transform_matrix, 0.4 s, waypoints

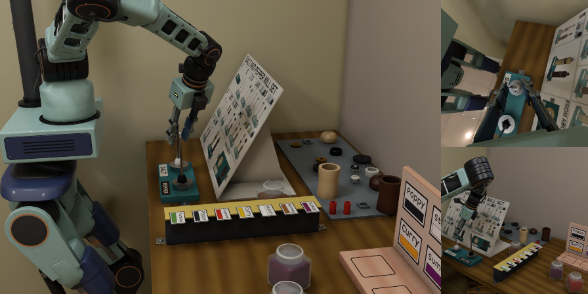R 305 38 122, -22 38 -90, 86 51 0, 36. Base. Camera 235 -1287 599, 13 92 -36, 99 -14 -1
matrix: -0.456 0.863 -0.219 0.305 0.773 0.506 0.382 0.038 0.441 0.005 -0.898 0.122; gripper: 0.036
base: 0.000 0.000 0.000

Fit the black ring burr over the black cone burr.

matrix: -0.397 0.897 -0.197 0.324 0.804 0.443 0.397 0.042 0.443 -0.001 -0.896 0.217; gripper: 0.051
